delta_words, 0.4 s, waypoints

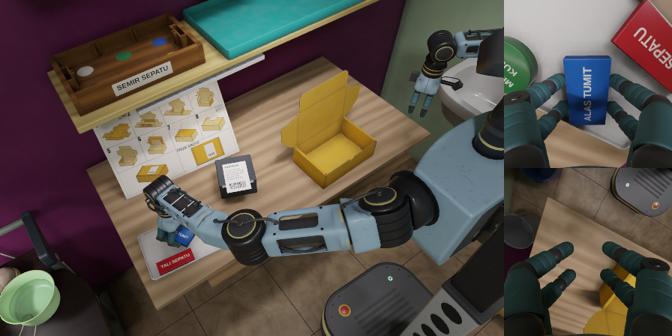R 488 850 910, 0 100 0, -47 0 -88, 30, tips 19 -23 131, 19 23 131, -19 23 131, -19 -23 131. L -279 1006 564, 0 100 0, -47 0 -88, 44, tips 18 29 131, 19 -31 132, -19 -31 131, -19 30 131. Base. Camera 1786, -4 78 63, 100 5 0

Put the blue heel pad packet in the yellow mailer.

R right 0 tipaway 0 open 1t500500500i500500500m500500500r500500500 L up 22 tipaway 0 close 16t500497500i500506499m500506499r500495499
